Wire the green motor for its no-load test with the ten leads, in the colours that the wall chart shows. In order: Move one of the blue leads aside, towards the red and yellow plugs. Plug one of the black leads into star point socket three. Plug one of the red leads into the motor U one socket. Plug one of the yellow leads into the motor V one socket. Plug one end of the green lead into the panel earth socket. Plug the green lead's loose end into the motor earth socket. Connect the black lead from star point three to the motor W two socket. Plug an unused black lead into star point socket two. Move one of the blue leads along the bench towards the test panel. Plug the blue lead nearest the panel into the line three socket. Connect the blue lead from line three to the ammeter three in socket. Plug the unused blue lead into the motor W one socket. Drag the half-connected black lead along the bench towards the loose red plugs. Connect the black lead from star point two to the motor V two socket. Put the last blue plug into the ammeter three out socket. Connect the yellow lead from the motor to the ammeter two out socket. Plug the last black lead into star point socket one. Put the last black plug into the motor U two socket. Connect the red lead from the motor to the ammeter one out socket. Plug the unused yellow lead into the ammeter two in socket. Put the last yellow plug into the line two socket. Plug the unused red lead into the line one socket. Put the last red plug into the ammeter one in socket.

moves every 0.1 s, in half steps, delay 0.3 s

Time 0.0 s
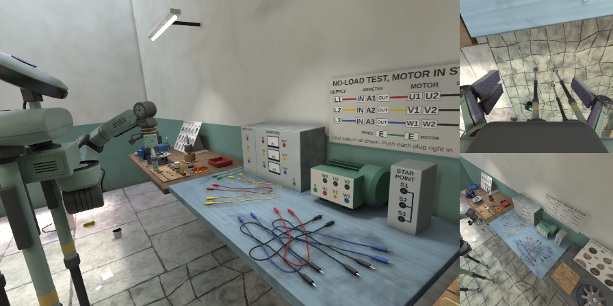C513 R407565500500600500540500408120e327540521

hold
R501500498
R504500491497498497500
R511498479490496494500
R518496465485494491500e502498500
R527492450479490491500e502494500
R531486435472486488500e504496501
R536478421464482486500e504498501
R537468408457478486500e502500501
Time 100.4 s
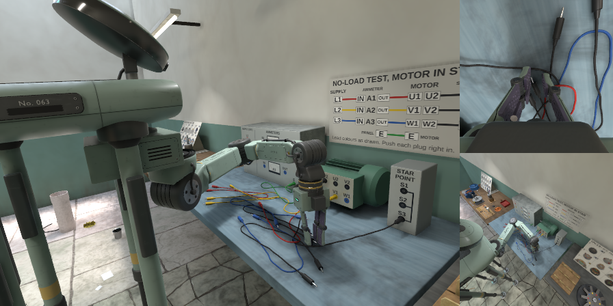C513 R546601405502600493402501480021e502553487

R500478541491472498500
R499480539491472498500
R500484533495478497500
R499488521497486497500e474492511
R500494510498492499500
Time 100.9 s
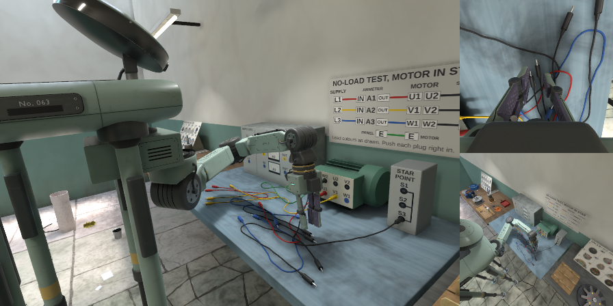C513 R546592414506599487409500459026e493552493

hold
hold
hold
hold
R512516491500498502492
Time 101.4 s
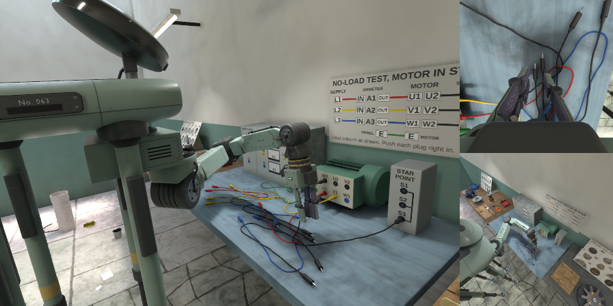C513 R546590418509599485413500450026e486552496

R526532481
R534540477500498500500
R530538478
R519534485500498500500
R508528492
R497520495
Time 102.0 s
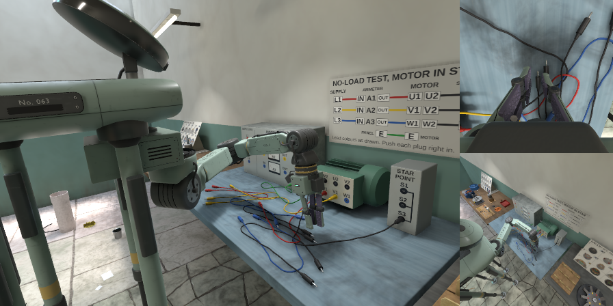C513 R550595415508599486414499449018e492554494

R488512495
R483506504e483494508
R479502515e474494512
R478500526e467502516
R480500529e465510517
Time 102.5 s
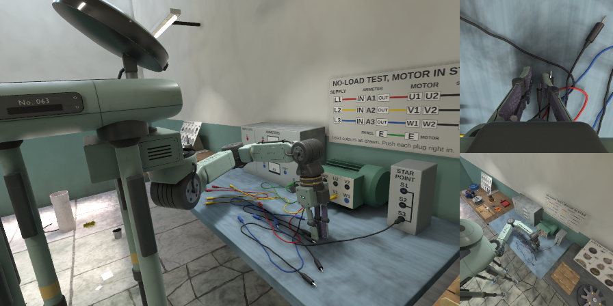C513 R552602412508599486414499449018e494557493

R481500531e465506515
R482500529
R484502527
R487504522
R491504515
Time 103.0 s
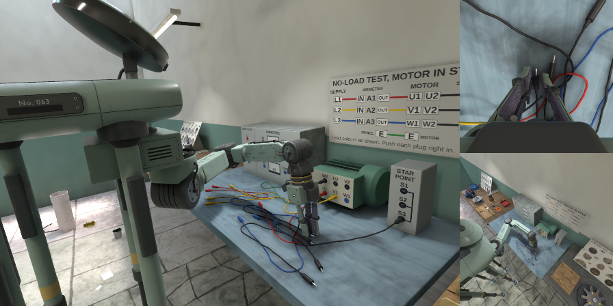C513 R547602417508599486414500449018e486557497

hold
R500504502502500500482
hold
hold
hold
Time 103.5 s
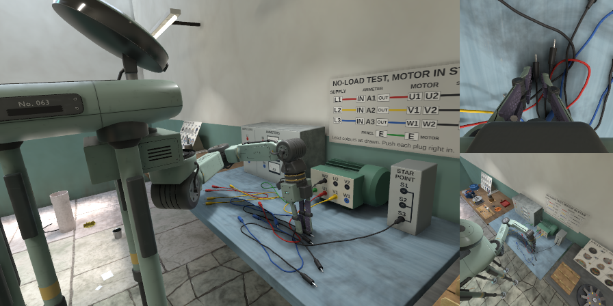C513 R543602423508599486414500449018e480559499

hold
hold
hold
hold
hold
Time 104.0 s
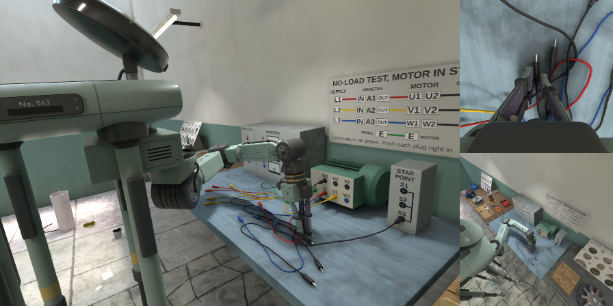C513 R544603423509599487414501449011e480558499

hold
R510492483499498502500
R523482470499496502500
R539468459500488500500
R549458455500480498500
R550456459500474498500e558458467
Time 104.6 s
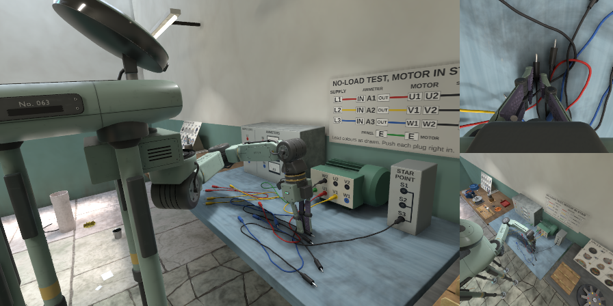C513 R544602423509599486414500449011e482558498

R545460466500472498500e548456468
R533470475500478498500
R520480483500484498500
R510490491
hold
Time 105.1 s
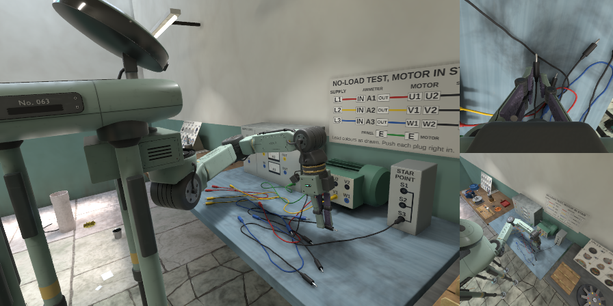C513 R556592411511599488426500433011e497548490

hold
R500500500
hold
hold
R510496500500490502500
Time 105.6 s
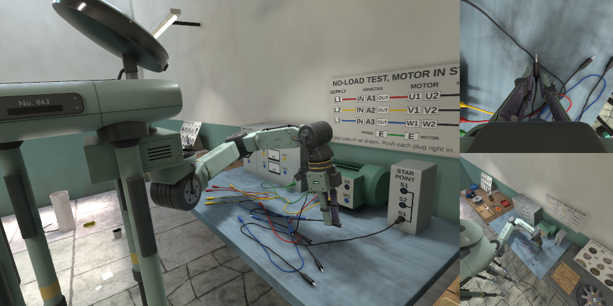C513 R559589409512599489431501428011e500546488

R522494499500478502500
R534490496500466500500
R544484493500456498500
R550482492500450498500e528466471
R554482493500448498500e529462466
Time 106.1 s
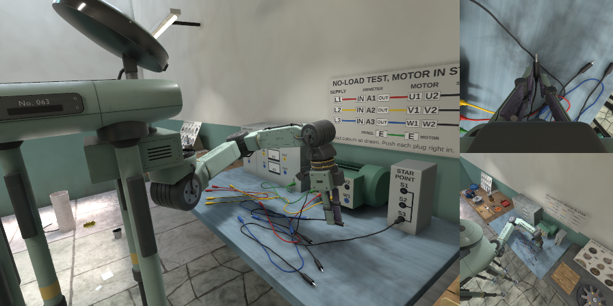C513 R561589409512599490435500424011e502545487

R554482493500446498500
R553480491500446500500
R555480491500444500500
R556482492501444498500
R554482493501448498500e528472456
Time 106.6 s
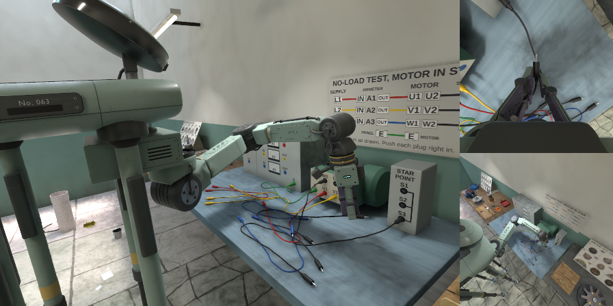C513 R575584407516599496478500402011e509537479

R554482493500446498500e531474451
R550484492500452498500e530482454
R547490497500458500500e527490458
R542506504500472500500
R540520511500482498500
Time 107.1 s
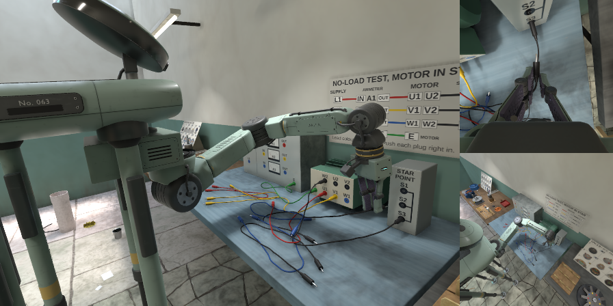C513 R590579405515599505529500404011e518531466

R530526513
R519520512501498498500
R510510506
R502502501500500500500
hold
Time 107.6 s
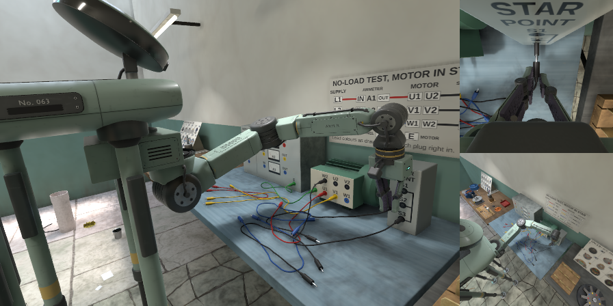C513 R600581406513599508552500414011e524532459

hold
hold
R505502503499500502500
R511502503
R512502505
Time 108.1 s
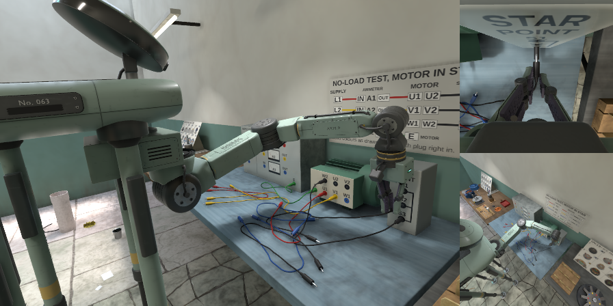C513 R602582407514599509552500414011e524533459

R510502506
R510502506
R514500507
R516500508
R517500510
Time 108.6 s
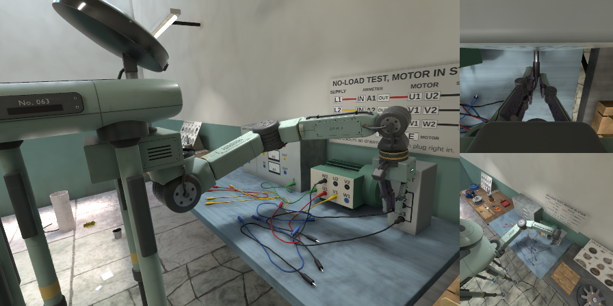C513 R604583408513599508552500414011e525534458

R519500512
R519502512e502496493
hold
hold
R502500501
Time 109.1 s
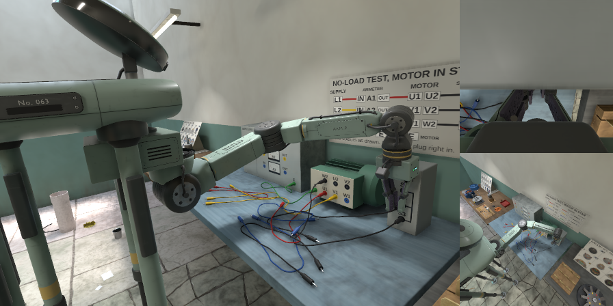C513 R607583410512599508552501414011e527535456

R498500499
R498500499
R498500499
hold
hold
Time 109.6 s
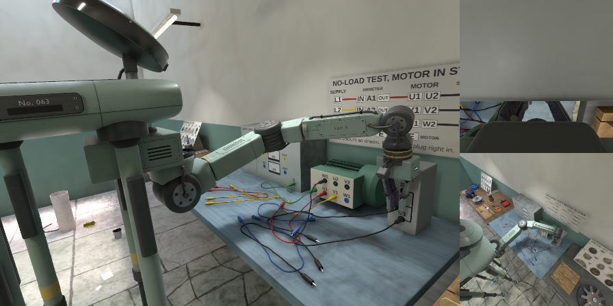C513 R608583410513599508552500414011e526534456

R498500499500500502515
hold
hold
hold
hold
hold
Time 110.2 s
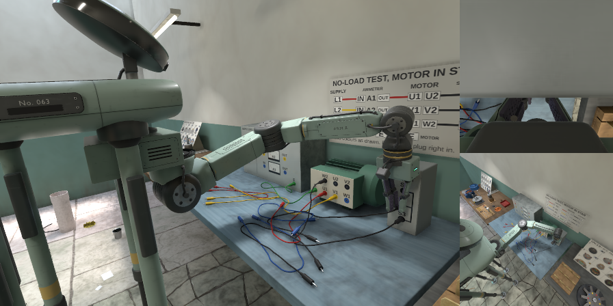C513 R608583410512599508551501414016e526534456

R495492497
R485476491
R470462489498498500500
R453456493
R434462510499496502500e464472538
